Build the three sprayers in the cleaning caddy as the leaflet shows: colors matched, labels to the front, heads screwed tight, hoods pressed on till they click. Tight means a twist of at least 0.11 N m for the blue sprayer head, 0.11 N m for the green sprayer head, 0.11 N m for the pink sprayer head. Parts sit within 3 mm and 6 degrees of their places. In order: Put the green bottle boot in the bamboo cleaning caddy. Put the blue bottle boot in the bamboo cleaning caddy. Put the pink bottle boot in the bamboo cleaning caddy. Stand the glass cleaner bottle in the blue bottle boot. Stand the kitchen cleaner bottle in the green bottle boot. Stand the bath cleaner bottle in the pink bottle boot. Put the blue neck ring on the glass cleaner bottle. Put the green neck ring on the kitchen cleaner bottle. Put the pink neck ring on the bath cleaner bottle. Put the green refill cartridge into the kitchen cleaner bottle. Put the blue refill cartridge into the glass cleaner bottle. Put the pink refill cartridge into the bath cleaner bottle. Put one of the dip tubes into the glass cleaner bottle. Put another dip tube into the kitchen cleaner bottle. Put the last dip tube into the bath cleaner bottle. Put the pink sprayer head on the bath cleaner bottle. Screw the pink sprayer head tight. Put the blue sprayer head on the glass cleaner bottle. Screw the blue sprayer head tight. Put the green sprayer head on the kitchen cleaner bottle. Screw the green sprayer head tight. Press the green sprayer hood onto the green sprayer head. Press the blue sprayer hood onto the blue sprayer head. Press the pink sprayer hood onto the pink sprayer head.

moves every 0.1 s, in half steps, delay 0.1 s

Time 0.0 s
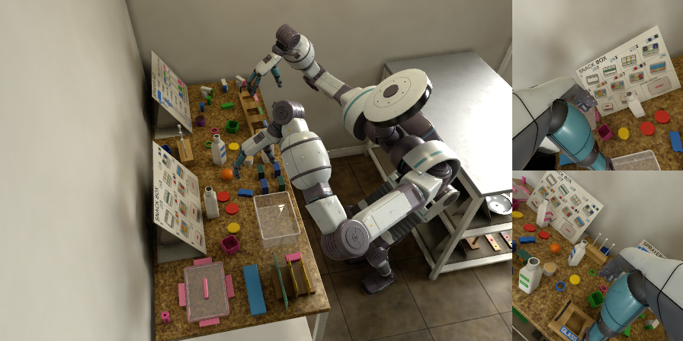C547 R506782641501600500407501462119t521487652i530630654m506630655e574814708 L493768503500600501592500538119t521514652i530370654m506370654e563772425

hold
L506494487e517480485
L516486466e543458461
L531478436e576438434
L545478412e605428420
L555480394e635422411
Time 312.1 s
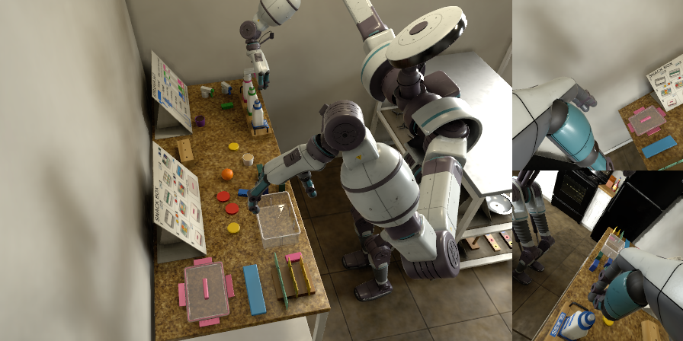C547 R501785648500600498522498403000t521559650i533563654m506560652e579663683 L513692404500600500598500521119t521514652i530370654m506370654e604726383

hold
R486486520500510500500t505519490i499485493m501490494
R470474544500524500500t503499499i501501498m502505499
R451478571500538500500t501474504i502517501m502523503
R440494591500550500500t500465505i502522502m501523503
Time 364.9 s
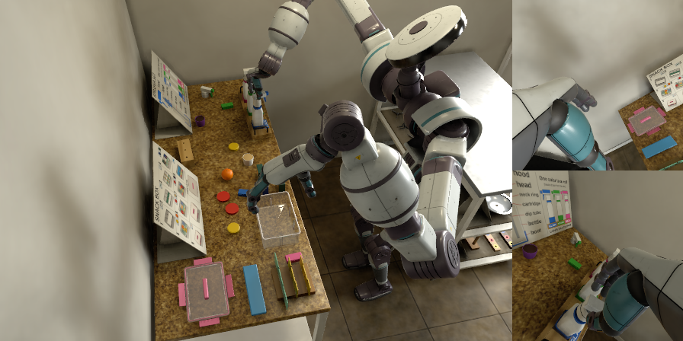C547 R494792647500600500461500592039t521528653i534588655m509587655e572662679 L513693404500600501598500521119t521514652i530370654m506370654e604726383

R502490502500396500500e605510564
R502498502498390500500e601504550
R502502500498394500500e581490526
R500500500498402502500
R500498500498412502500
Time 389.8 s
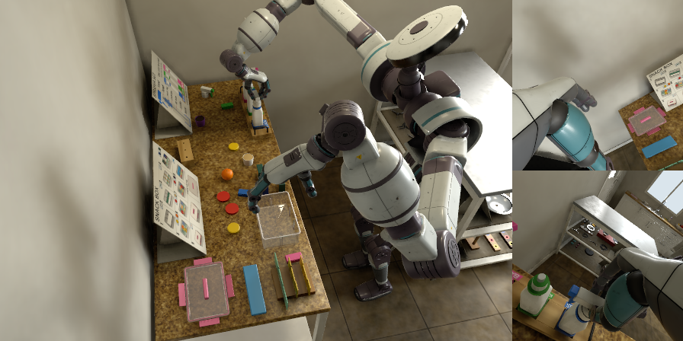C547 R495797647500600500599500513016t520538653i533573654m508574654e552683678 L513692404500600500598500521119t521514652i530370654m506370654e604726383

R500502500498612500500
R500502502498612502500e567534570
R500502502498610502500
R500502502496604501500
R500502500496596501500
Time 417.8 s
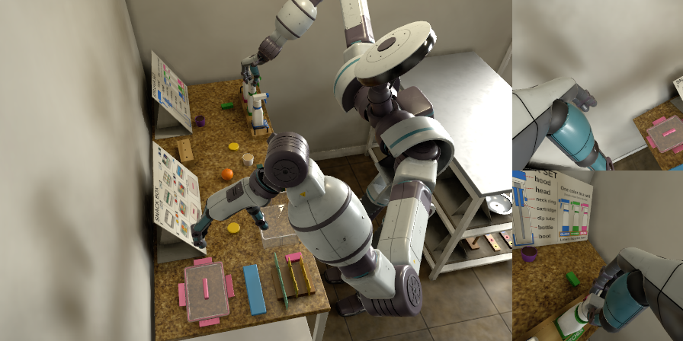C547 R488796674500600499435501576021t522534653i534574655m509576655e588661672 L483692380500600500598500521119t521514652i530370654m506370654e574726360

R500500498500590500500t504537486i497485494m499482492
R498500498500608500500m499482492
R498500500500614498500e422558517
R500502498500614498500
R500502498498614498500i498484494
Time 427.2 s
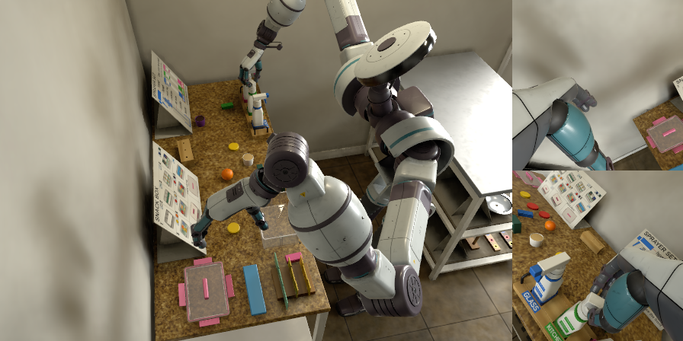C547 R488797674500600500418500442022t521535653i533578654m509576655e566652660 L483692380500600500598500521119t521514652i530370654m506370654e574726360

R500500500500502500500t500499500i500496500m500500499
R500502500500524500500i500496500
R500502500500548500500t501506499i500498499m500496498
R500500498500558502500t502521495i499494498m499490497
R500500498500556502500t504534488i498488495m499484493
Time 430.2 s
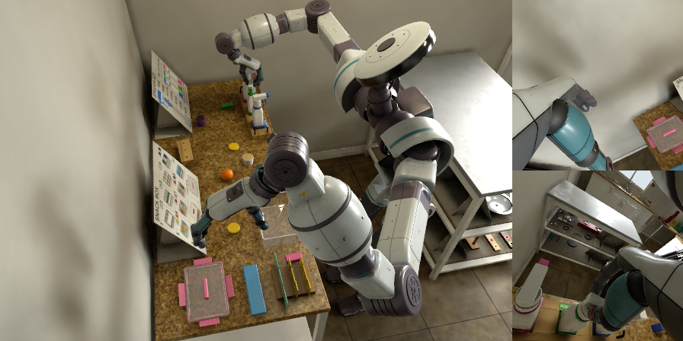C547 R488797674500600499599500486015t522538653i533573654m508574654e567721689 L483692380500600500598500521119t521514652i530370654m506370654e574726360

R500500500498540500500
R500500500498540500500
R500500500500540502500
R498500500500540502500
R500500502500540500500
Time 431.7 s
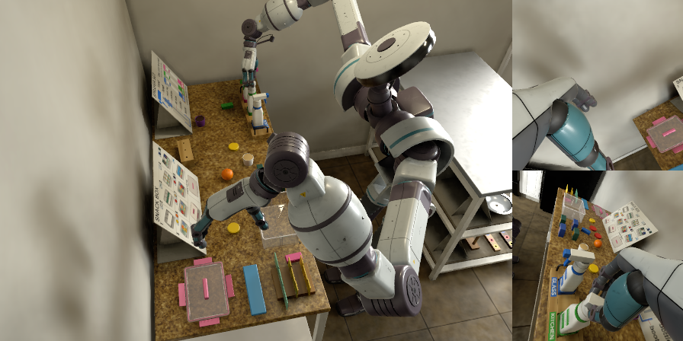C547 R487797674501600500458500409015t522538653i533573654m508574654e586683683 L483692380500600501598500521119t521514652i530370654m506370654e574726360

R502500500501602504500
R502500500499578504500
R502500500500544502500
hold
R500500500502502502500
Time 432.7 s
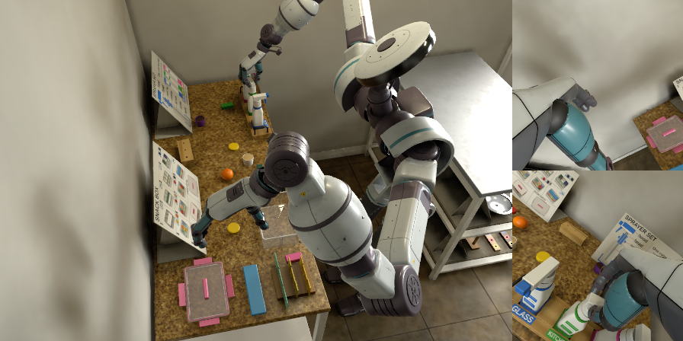C547 R487797674500600500406500467016t522538653i533573654m508574654e592665674 L483692380500600500598500521119t521514652i530370654m506370654e574726360

Rt500509498i499496499m500495499
Rt500499500i500501500m499500500
Rm499501500
Ri500501500
Rt500500499i500501500m500501500
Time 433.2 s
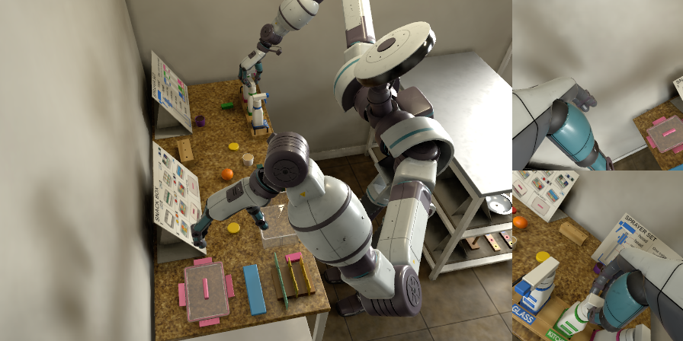C547 R487797674500600500406500467020t521535653i533575654m508575655e592665674 L483692380500600500598500521119t521514652i530370654m506370654e574726360

Rt500498500i500503500m500503500
Rt500495500i500508500m500509499
Rt500492500i500511500m500512499
Rt500495500m501508499
Rm501503500
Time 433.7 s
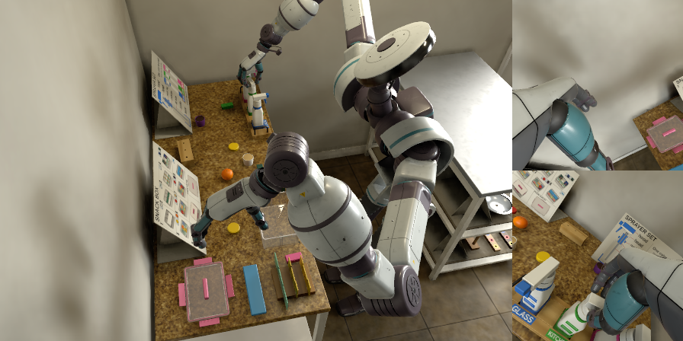C547 R487797674500600500406500467036t521529653i533584654m508586654e592665674 L483692380500600500598500521119t521514652i530370654m506370654e574726360

hold
R500496500
R500476500500492500500e513494498
R500456500500478500500e519494497
R500458500500446500500e515522517
R500476500500414500500e496560536
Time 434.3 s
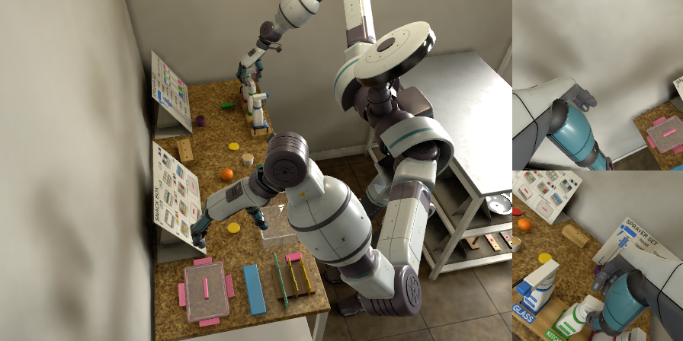C547 R487793674500600500408500461038t521528653i533587654m509587654e594664674 L483692380500600500598500521119t521514652i530370654m506370654e574726360

R500492502500394498500e472582546
R499502504498386498500
R496502501498382498500
R498504500501382496500
R500502498501384496500
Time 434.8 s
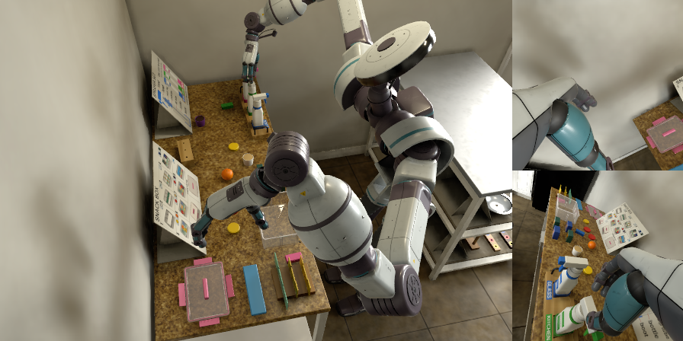C547 R487789674498600500474499403038t521528653i533587654m509587654e588682683 L483692381500600500598500521119t521514652i530370654m506370654e574726360

R500500498501384496500
R500502498501384496500e436594516
R500502500503382496500
R500504500502382498500
R500502500502384498500
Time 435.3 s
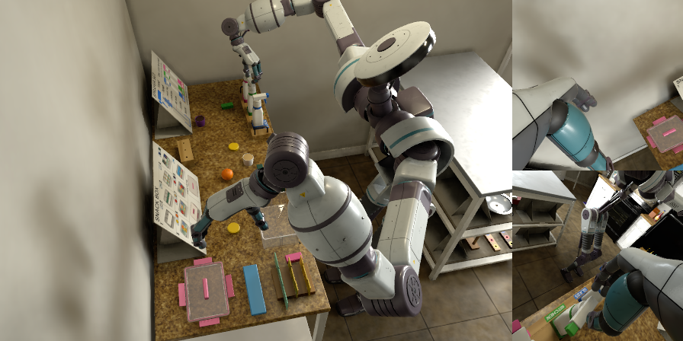C547 R488789674498600498570500429038t521528653i533587654m509587654e572703688 L483692380500600500598500521119t521514652i530370654m506370654e574726360

R500500498504384499500
R501502496504388499500
R503514496502408498500e493482495
R502526498502434498500e492452488
R500536498502462500500e483444483
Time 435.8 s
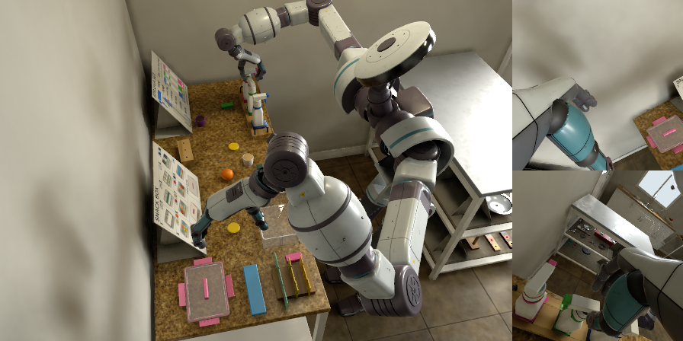C547 R488791674499600498598501518038t521528653i533587654m509587654e567710688 L483692380500600500598500521119t521514652i530370654m506370654e574726360

R500538498502482500500e482460485
R500526498e487482492
Re496494497
hold
hold
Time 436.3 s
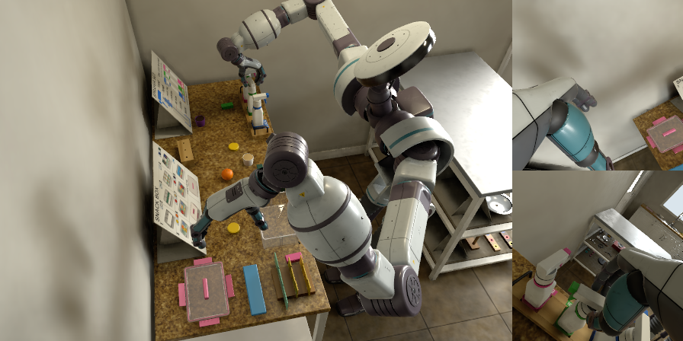C547 R488797674500600499593501536038t521528653i533587654m509587654e564702685 L483692380500600500598500521119t521514652i530370654m506370654e574726360

hold
hold
Rt500504500i500498500m500497500
Rt500505500i500496500m500496500
Rt500505500m500496500
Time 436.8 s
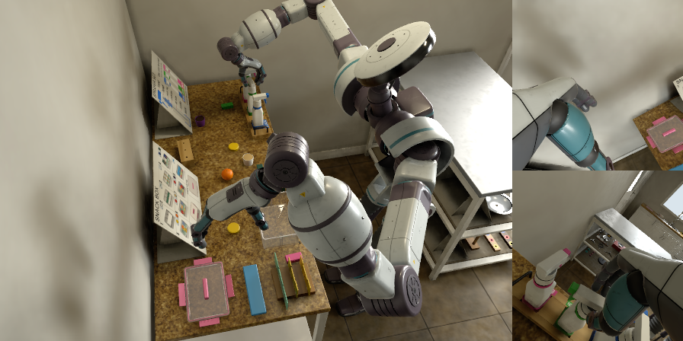C547 R488797674500600499594501535037t521529653i533587654m509586654e564702685 L483692380500600500598500521119t521514652i530370654m506370654e574726360

Rt500504500i500496500m500496500
Rt500503500i500496500m500496500
Rt500503500i500496500m500496500
Rt500503500i500496500m500495500
Rt500503500i500496500m500495500
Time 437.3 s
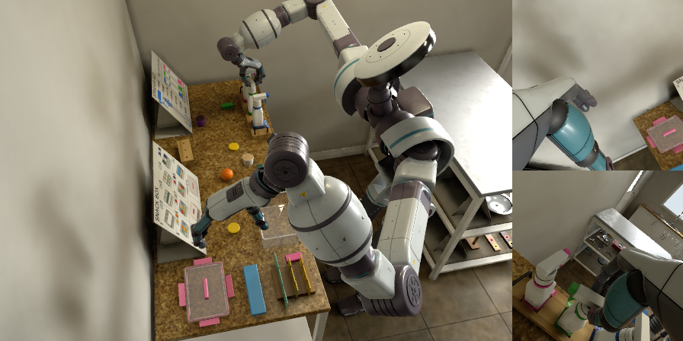C547 R488797674499600499594501535024t522535653i533580654m509580654e564702685 L483692380500600500598500521119t521514652i530370654m506370654e574726360

Rt500504500i500496500m500495500
Rt500499500i500496500m500501500
R500500502500512500500t500501500i500501500m500499500e491484492
R500500502498536500500t501514496i499495498m499493497e477456480
R498500502498564500500t503528491i498489496m499486494e473460479
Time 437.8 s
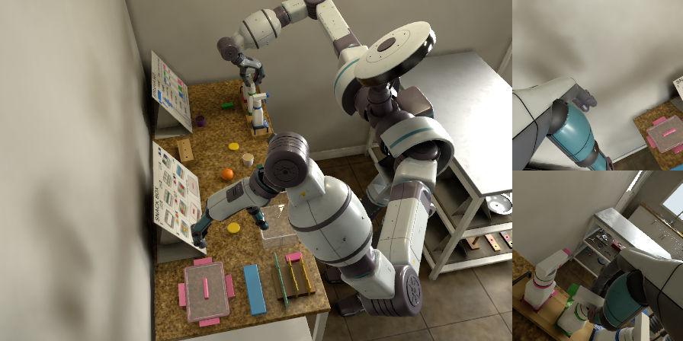C547 R488797674499600499595501533020t521536653i534576655m509577655e563701685 L483692380500600500598500521119t521514652i530370654m506370654e574726360

R498500500500588500500t504536486i498483494m498482492
R500502500500602500500
R500500502498608500500m499482492
R500500502498608502500
R500500500498608502500
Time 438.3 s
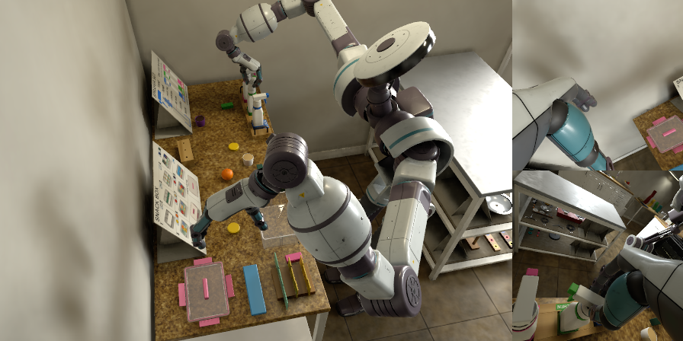C547 R488798674499600500591500458016t522539653i534575654m509576654e562698684 L483693380500600500598500521119t521514652i530370654m506370654e574726360

R500500500498604500500
R500500500498596500500
R500500500498584502500
R502500502500568502500
R502500502500552502500
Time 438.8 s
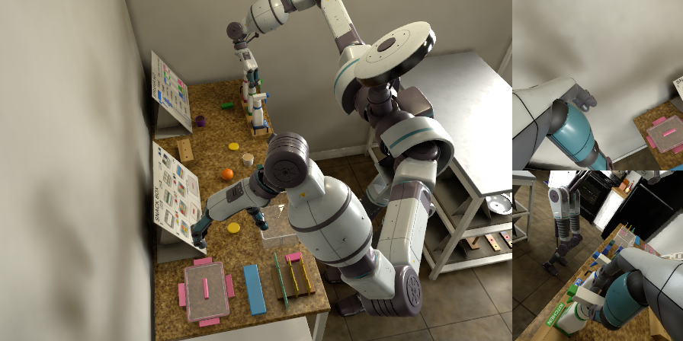C547 R487798674500600500527500404015t521539653i534574654m510576655e571689683 L483693380500600501598500521119t521514652i530370654m506370654e574726360

R500500500498538502500t506535486m497480491
R500500500498524502500
hold
hold
hold
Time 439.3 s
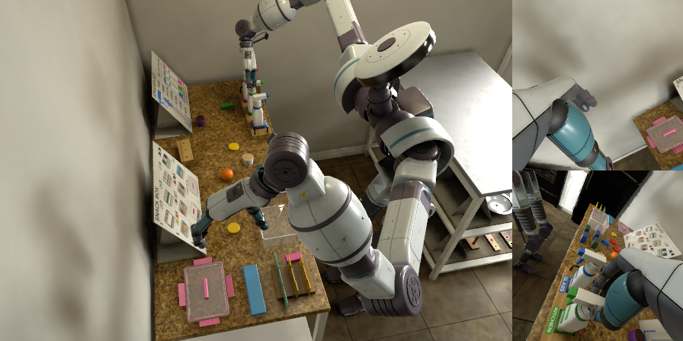C547 R487797674499600500497500400015t519539653i534573654m509577655e576684682 L483692380500600501598500521119t521514652i530370654m506370654e574726360

R500500500500490500500t509535486
R500500500500478500500
R500500500500482500500
hold
hold
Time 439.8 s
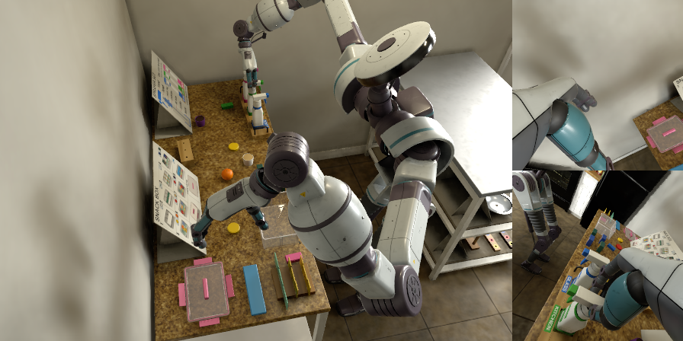C547 R487797674499600499508499400015t521539653i534574654m509576655e575686683 L483692380500600500598500521119t521514652i530370654m506370654e574726360

hold
Rt503518494i498492497m499490496
Rt501500500i500499500m500499500
Rt500499500i500501500m500501500
hold
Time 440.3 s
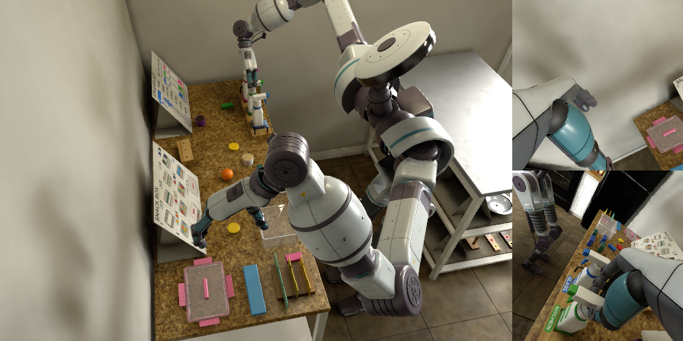C547 R488797674499600499508500400017t521538653i534575654m509576655e574686683 L483692380500600500598500521119t521514652i530370654m506370654e574726360

Rt500501500i500501500m500501500
Rt500500499i500501500m500501500
Rt500496500i500505500m500505500
Rt500492500i500510500m500510499
Rt500490500i500512500m500511499
Rt500491500i500510500m500509499
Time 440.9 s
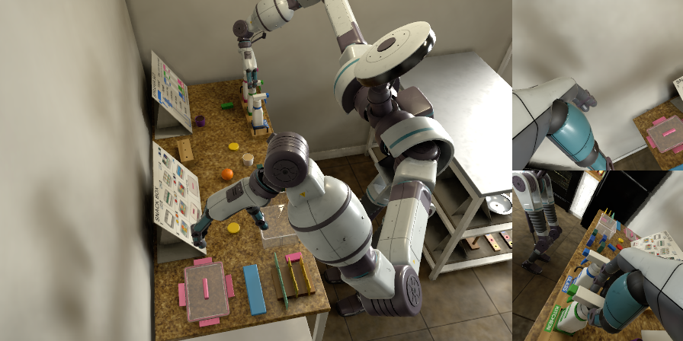C547 R488797674499600499508500400032t521531653i534583654m509585655e575686683 L483692380500600500598500521119t521514652i530370654m506370654e574726360

Rt500495500m500505500
hold
hold
hold
R500484500
R498454500500502500500
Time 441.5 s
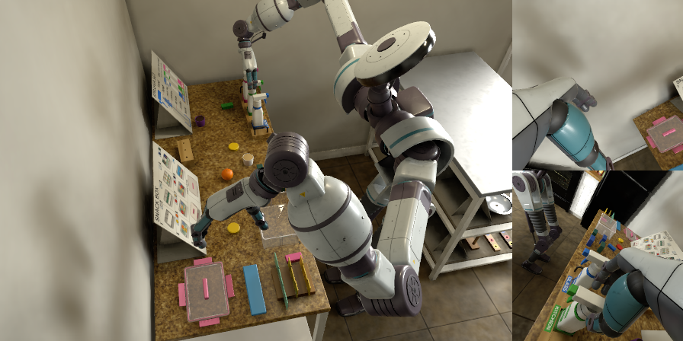C547 R488797674499600499508499400046t521525653i534591654m509591654e575686683 L483692380500600500598500521119t521514652i530370654m506370654e574726360

R491434503500518500500
R483438507500542500500
R478462512500560500500
R473492518500568500500
R470516519500570500500
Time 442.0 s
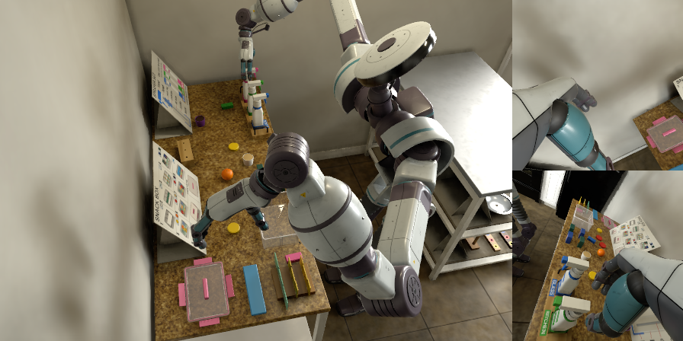C547 R484785676500600500477500403046t521525653i534591654m509591654e579677679 L483692380500600501598500521119t521514652i530370654m506370654e574726360

R468528519500570500500
R471536517500572502500
R471540515500572502500
R473542516502572502500
R471544517502572502500
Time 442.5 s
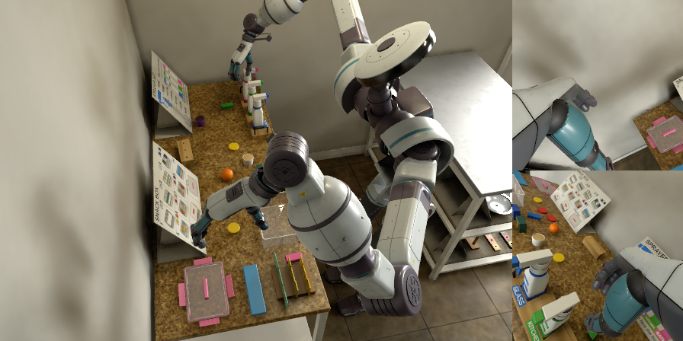C547 R476793681501600499424501435046t521525653i534591654m509591654e580672677 L483692380500600500598500521119t521514652i530370654m506370654e574726360

R471546517502572502500
R471548515502572502500
R471548515502572502500
R471546515502572502500
R471546515504570501500
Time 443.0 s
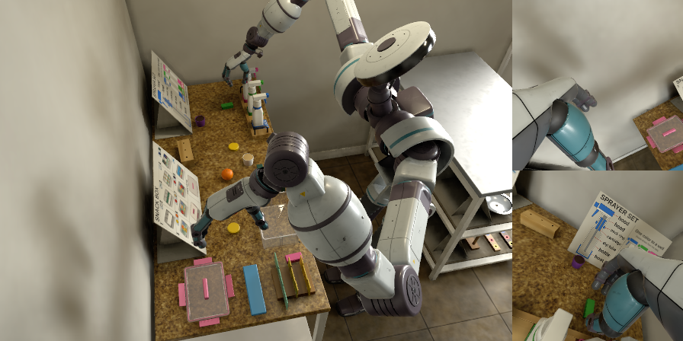C547 R469804685501600499400501495046t521525653i534591654m509591654e572668673 L483692380500600500598500521119t521514652i530370654m506370654e574726360

R469546515504570501500
R469548515502572500500
R471550515502572500500e400508455
R471550517502572500500e392510445
R471552515504570501500e395526450
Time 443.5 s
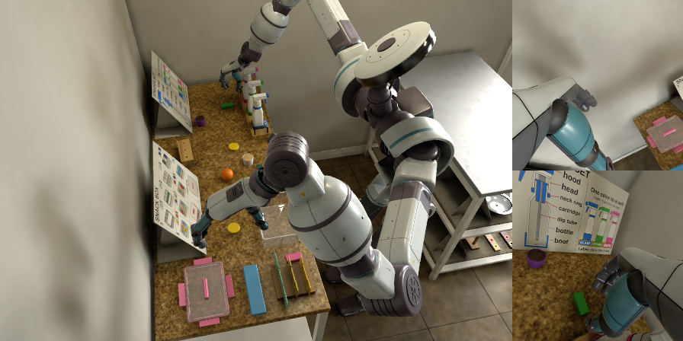C547 R461816690501600498417502555046t521525653i534591654m509591654e550667664 L483692380500600500598500521119t521514652i530370654m506370654e574726360

R471550513504566501500e409536460
R475552514502562500500
R478548512502554500500
R482548509502546498500
R487544506502536498500e447542477
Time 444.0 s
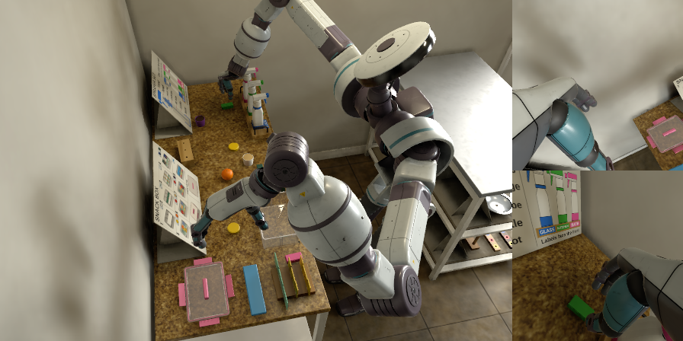C547 R455829694500600499458501591046t521525653i534591654m509591654e526675653 L483692380500600500598500521119t521514652i530370654m506370654e574726360

R491540505502524500500e462536485
R495528503500514500500
R500514502
hold
hold
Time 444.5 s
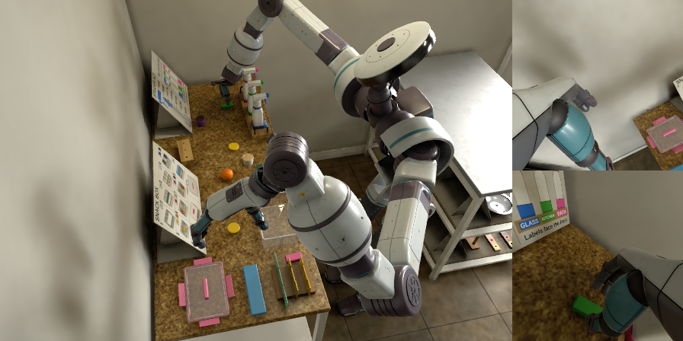C547 R454836695501600499473501596046t521525653i534591654m509591654e518683650 L483692380500600500598500521119t521514652i530370654m506370654e574726360

hold
hold
hold
R498500500
R498500500
hold
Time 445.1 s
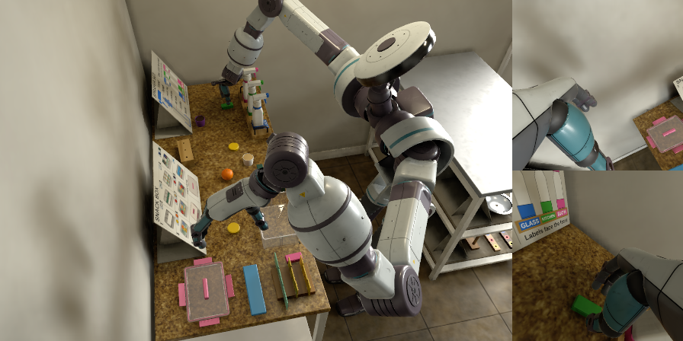C547 R454836695501600499473501596046t521525653i534591654m509591654e518683650 L483692380500600500598500521119t521514652i530370654m506370654e574726360

hold
R500518500502498500500
R500534502
R502544502
R500540502e487532504
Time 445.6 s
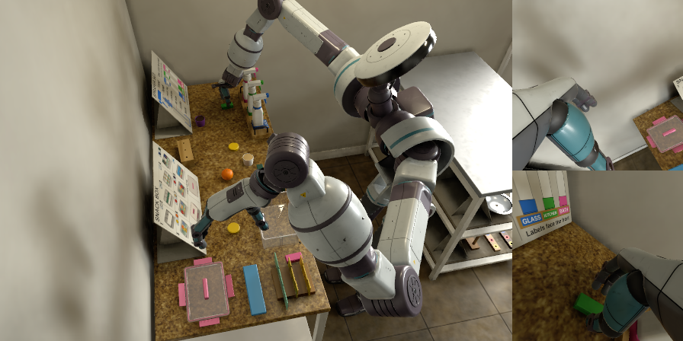C547 R453840695501600500472500596046t521525653i534591654m509591654e517686651 L483693380500600500598500521119t521514652i530370654m506370654e574726360

R500532500
R500520500
R500510500
R500504500
hold
